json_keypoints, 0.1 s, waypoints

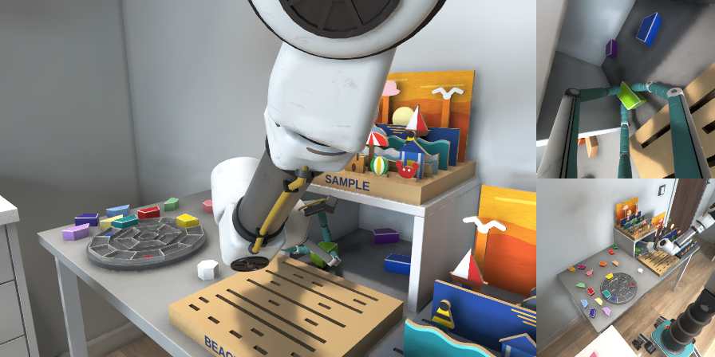R 649 -141 39, 80 16 -57, -56 -10 -82, 28, tips 0 -17 198, 19 8 199, -21 10 199. Base. Camera 110 -581 346, 65 72 -24, 74 -67 -2
{"arm": {"points": [552.9, -161.0, 108.0, 662.7, -138.8, 58.8, 635.6, -143.7, 19.5], "thumb": [0.0, -16.8, 197.5], "index": [19.5, 7.9, 199.0], "middle": [-21.4, 9.6, 199.0]}, "base": [0.0, 0.0, 0.000]}

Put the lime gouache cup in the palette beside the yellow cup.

{"arm": {"points": [533.4, -166.0, 124.2, 639.6, -144.1, 70.1, 620.9, -147.5, 42.4], "thumb": [0.0, -16.7, 197.6], "index": [10.8, 6.2, 197.0], "middle": [-12.8, 7.4, 197.1]}, "base": [0.3, 0.6, 0.001]}
